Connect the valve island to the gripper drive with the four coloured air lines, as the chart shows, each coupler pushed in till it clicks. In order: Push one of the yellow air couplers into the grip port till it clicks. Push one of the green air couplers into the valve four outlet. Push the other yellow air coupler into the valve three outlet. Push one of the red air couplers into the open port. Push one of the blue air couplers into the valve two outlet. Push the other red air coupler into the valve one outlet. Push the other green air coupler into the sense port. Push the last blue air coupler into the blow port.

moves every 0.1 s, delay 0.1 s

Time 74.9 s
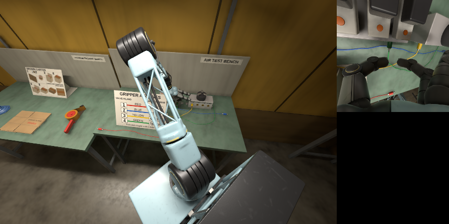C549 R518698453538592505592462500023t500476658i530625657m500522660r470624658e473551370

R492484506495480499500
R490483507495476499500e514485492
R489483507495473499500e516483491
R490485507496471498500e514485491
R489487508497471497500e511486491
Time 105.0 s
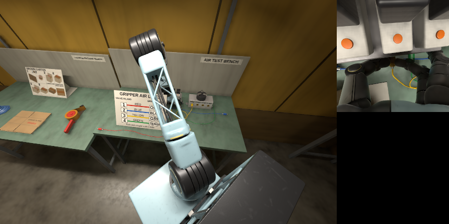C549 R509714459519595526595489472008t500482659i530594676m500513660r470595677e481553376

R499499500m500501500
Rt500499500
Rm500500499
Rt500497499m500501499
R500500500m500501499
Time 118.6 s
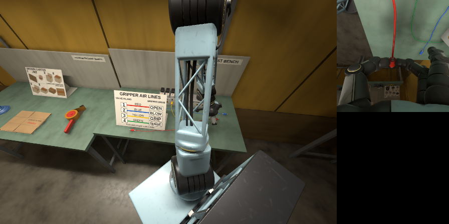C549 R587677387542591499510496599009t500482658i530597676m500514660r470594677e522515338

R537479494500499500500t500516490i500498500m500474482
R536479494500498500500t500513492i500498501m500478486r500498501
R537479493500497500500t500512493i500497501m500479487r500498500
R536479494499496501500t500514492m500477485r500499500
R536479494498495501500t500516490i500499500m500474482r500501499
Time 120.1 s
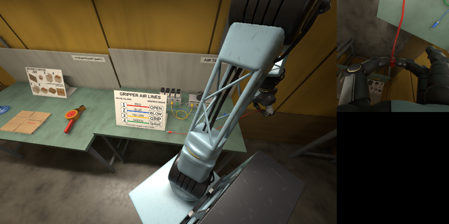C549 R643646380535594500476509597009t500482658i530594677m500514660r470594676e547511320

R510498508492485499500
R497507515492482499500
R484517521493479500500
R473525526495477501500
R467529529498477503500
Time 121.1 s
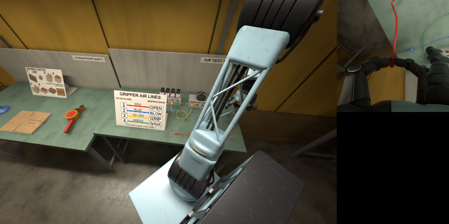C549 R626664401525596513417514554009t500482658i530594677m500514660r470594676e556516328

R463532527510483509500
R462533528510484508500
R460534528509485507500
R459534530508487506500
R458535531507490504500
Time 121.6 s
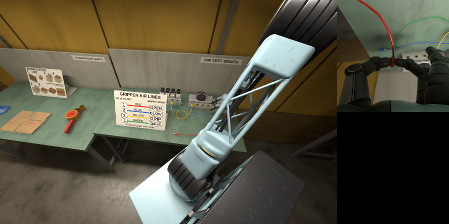C549 R605681416505595532404496527009t500482658i530594677m500514660r470594676e573523329

R458535530505493503500
R459535529503496502500e510525535
R461534528e498523541
R463532527
R466530525
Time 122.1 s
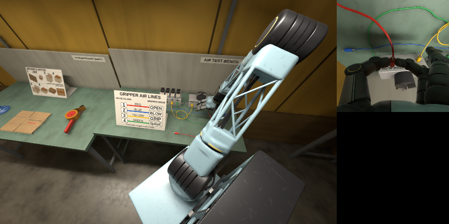C549 R582700432496592538402490515009t500482658i530594677m500514660r470594676e580536346

R472526521
R479521516
R486514510
R491508506
R496504502t500516490m500474482
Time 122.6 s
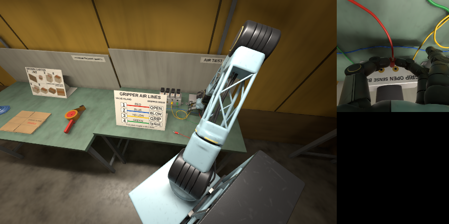C549 R568713442496592538402490515009t500482658i530594677m500514660r470594676e571545365

Rt500513492i500497501m500478486r500497501
Rt500510494i500495502m500483490r500494502
Rt500508496i500497501m500486492r500497501
Ri500501500r500501500
Ri500503499r500503499
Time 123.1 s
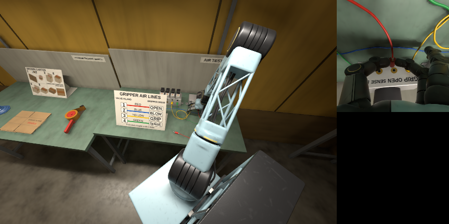C549 R567714442496592538402490515009t500482658i530592678m500514660r470592677e570545366

hold
hold
R499500505501496499500
R499500510502493498500
R499501512503493497500t500509495i500502499m500485491r500501499
R500501512503493497500i500501499r500501500
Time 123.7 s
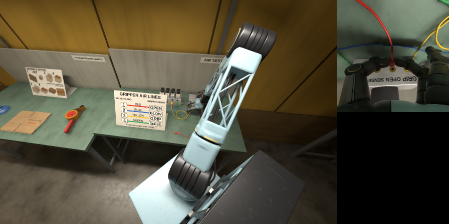C549 R567714446496591540401492507009t500482658i530593677m500514660r470593677e571546366

R500500510502496498500t500508495m500486492
R501500507t500509495m500485491
R500500506501500500500t500508495m500486492
R501500506i500501500
R501499507t500509495m500485491
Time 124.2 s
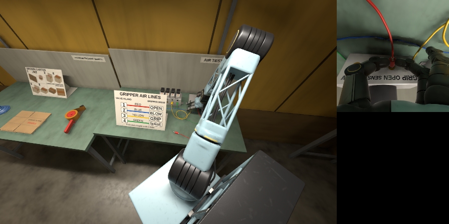C549 R567714450496591542400494503009t500481658i530594676m500514660r470594677e572548368

R501499508t500511494m500482489r500500499
Rt500513493m500479487
Rt500514492m500477485
Rt500516491m500474483
Rt500518489m500472480
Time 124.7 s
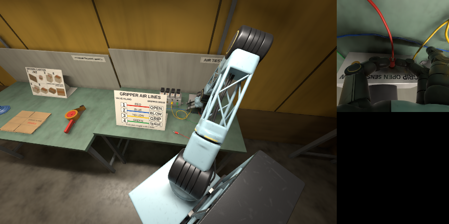C549 R568714451496591542400494503009t500482658i530595676m500514660r470594676e572548368

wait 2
R500499502
R500499501t500513492m500478486
Rt500505498m500492496
Rt500499500m500499500
Rm500501500
Rt500499500
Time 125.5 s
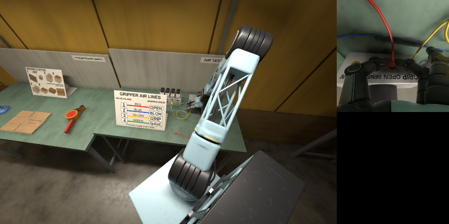C549 R567714451496590542400494503011t500481658i530595676m500515661r470594676e572548368

Rt500499500m500501500
R500500498t500498500i500504498r500504498
R499500492m500501500
R498501486t500502500i500529481m500499499r500530481
R497503487t500506500
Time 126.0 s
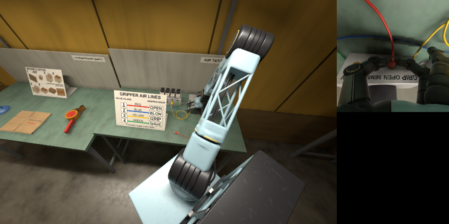C549 R567714448496590543400494503014t500479658i530604671m500517661r470604671e571547367

R496506491
R497504496t500505500
R498501499t500504500
R499499503
R500498506t500504500
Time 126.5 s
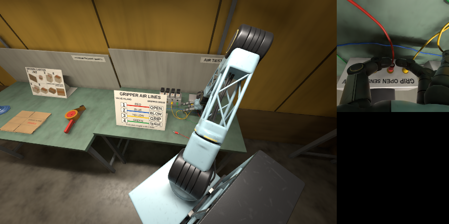C549 R566716446496590543400494503007t500486658i530624657m500516660r470625657e571547368

R501498507t500499500m500499500
R501498509t500505496i500497503m500489494r500496503
R500499512t500511492i500494505m500479487r500493506
R500499513t500516490i500493506m500474482r500492506
Ri500492506m500476484r500492506
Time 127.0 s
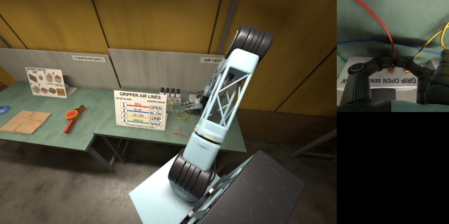C549 R566716448496591542400494504000t500489655i530620661m500511657r470620661e571548369

Ri500492506r500492506
Ri500492506m500476485r500492505
Ri500492505r500492505
Ri500492505r500492505
Rt500515491i500492505r500492505
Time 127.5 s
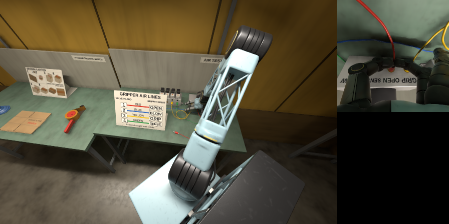C549 R567716449496591542400494503000t500489655i530607670m500511658r470607670e571548369

Ri500492505m500476484r500492504
R498498504i500492504r500492504
R498498501i500496502r500494503
R498498501t500510494i500505497m500483489r500504499
Rt500499499i500516490m500496497r500518489
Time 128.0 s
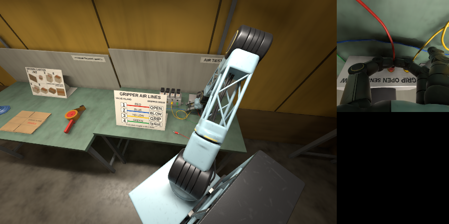C549 R567715448496590542400494503000t500489656i530599674m500510658r470598675e571548368

Rt500492502i500516490m500507502r500516490
Rt500491502i500516489m500508502r500516489
Rt500492502i500513490m500508502r500512492
Rt500493502i500509492m500504501r500509493
Rm500501501r500506495
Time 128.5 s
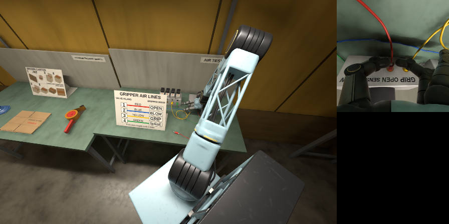C549 R566715448496590542400494503013t500481657i530621660m500517660r470621660e571548368

R500499501
R499495498t500499501
R499490494t500502500i500501500
R498484491
R495481491
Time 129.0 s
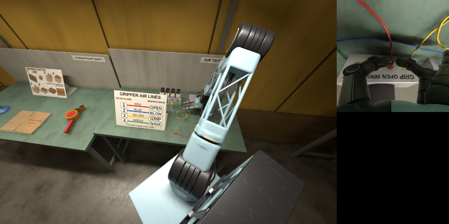C549 R566712447496590542400494503016t500478658i530625656m500518660r470625657e570546367

R485478495
R474477501499499499500t500499500m500502500
R464477507499496498500t500495500m500505500
R458477510498494496500
R457478513498492494500
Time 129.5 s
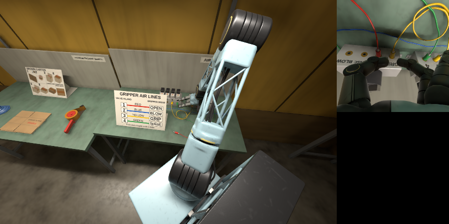C549 R551699447496591541400497498022t500476658i530625657m500521660r470625657e554535362

R456479514499490493500
R457480515500488492500e457490499
R455479517501486491500
R449478520503483490500
R446479520504482491500
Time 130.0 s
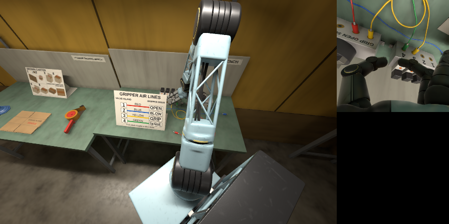C549 R526688456500591542404512474025t500475658i530625657m500523660r470625657e530529361

R450481518504481492500
R452484517503480493500
R450487515502480493500
R453490512499482493500
R455493507495483493500
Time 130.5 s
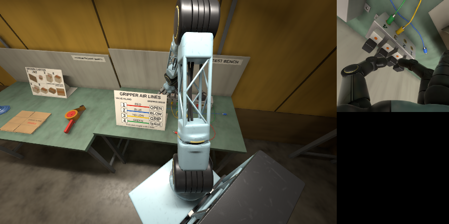C549 R502680464497589545420525445025t500475658i530625657m500523660r470625657e520528360

R460496505492484493500
R461498503489485493500e506513516
R460501500486486492500e501519522
R460503498484486492500
R467506497484487492500
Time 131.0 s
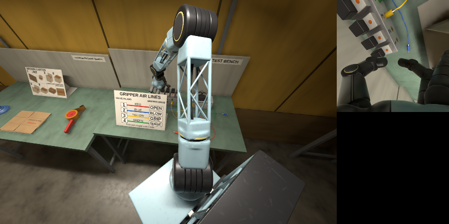C549 R480679465500596526444522420025t500475658i530625657m500523660r470625657e522534368

R473509497485489493500
R477512497487490494500
R480516497488491495500
R485521499490492496500
R487527500491493496500
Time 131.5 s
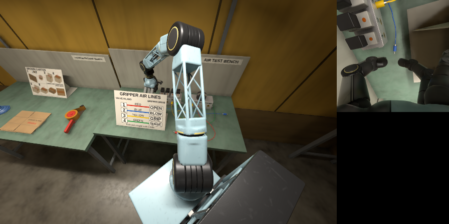C549 R466687462509600501465504406025t500475658i530625657m500523660r470625657e516552384

R490534500493494497500
R494540500496495498500
R500544500498497499500
R503544500
R504539500
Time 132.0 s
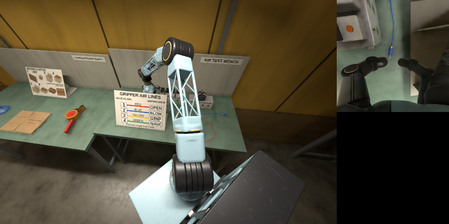C549 R464708462513599493472497404025t500475658i530625657m500523660r470625657e511568394

R503530500
R501519500
R500511500
hold
hold
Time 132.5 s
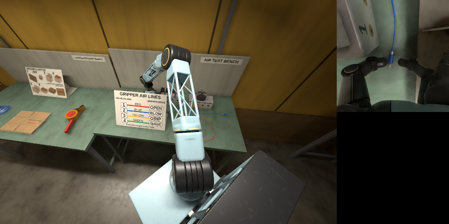C549 R465718462513599494472498404025t500475658i530625657m500523660r470625657e510574397

hold
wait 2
R500500499
R502501499500499500500
R504502499500498500500
R504503499500498500500
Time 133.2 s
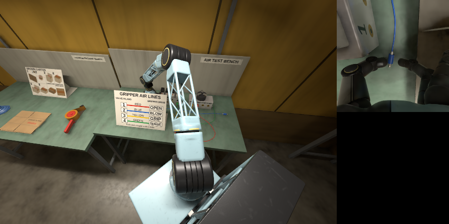C549 R465718462513599494473498404025t500475658i530625657m500523660r470625657e510573397

R503503500500498500500
R502504500
R501505500
R500505500
R499505500
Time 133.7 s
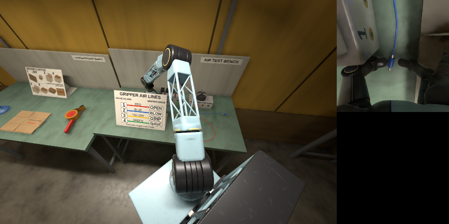C549 R467721462513599494475498403025t500475658i530625657m500523660r470625657e511574398

R500505500
R500505500
R500504500
R500504500
R500504500
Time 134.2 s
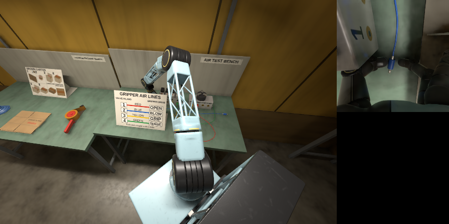C549 R467723462513599494475498403025t500475658i530625657m500523660r470625657e510576398

R500504500
R500504499
R500506499r500499501
R500500500
hold
Rm500501500
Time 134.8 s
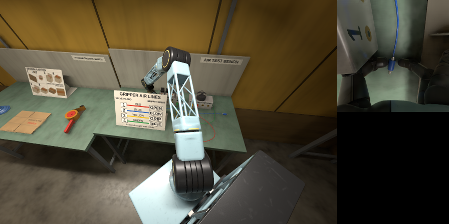C549 R467724462513599494475497403025t500475658i530625657m500523660r470625656e510577399

hold
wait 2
R500500499t500503500m500497500
Rt500505500m500495500
Rm500495500
Rt500504500m500495500
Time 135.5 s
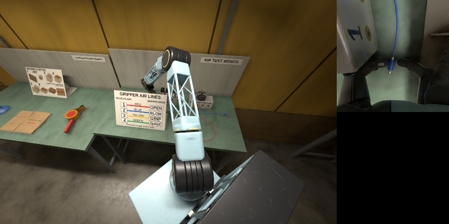C549 R467724462513599494475497403018t500478658i530625657m500519660r470625657e510576399

Rt500503500m500495500
Rt500503500m500495500
Rt500500499m500497498
Rt500507495i500497503m500487492r500497503
Rt500514491i500493506m500477484r500493506
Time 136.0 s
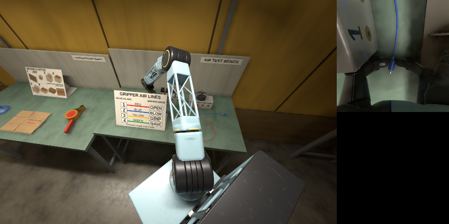C549 R467724462513599494475498403012t500480657i530624657m500515659r470625657e510576399

Rt500516490i500492507m500474483r500492507
Ri500492506m500476485r500492507
Rt500517491i500492506m500475485r500492507
Ri500492506r500490508
Ri500492505r500490508
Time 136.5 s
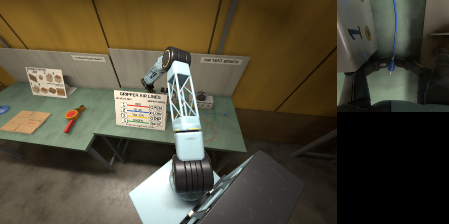C549 R466724462513599493475497403009t500482657i530613667m500514659r470622660e511577399

hold
Ri500496503m500474483
Ri500492505r500491507
R500501501i500494504
R499499500501500500500i500499501r500490507
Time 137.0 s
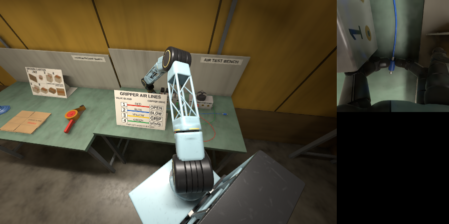C549 R466723462512599492475496403009t500482657i530607671m500514659r470619662e511577399

R496499499r500490507
R491499497
R485499495r500492505
R482501494r500492505
R484503494r500492505
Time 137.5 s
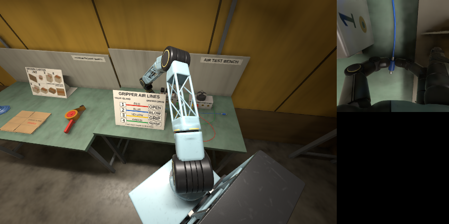C549 R462722460512599492476495403009t500482657i530606672m500514659r470611668e509576399

R489504496
R494505498t500510494i500501499m500483491r500495503
R497505499502500499500t500502499i500501500m500496499r500499500
Rt500499500i500501500m500499500r500500501
Rm500500499
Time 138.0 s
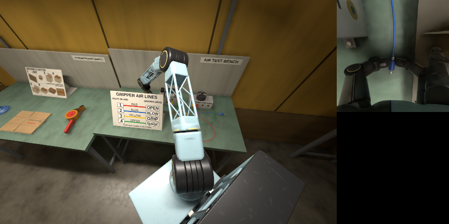C549 R458723459511599491476494403012t500480657i530606672m500515660r470612667e507577399

Rt500499500m500500499r500498501
Rm500500499r500498501
Rt500496499m500503499
Rt500496499m500503499r500496503
Rr500495504
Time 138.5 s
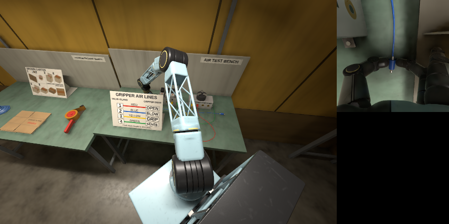C549 R458723459511599491476494403016t500478657i530606672m500517659r470614665e507577399

Rt500499500m500501500r500494504
R500501500503501501500t500499500i500503498m500503500r500497502
R501499499505504506500t500499501i500507495m500503501r500501499
R502497499506506511500i500514490m500503501r500504497
R502496499506506513500i500514489r500508494
